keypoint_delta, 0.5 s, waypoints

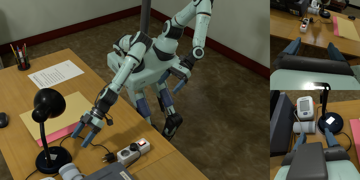R -269 977 980, -58 61 -54, -68 0 73, 66. L 130 916 1272, -68 47 -56, -64 0 77, 93. Camera 1105, -2 59 81, 100 3 0

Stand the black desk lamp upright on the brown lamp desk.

R444503457455503527491503552 L500500500500500500499500500
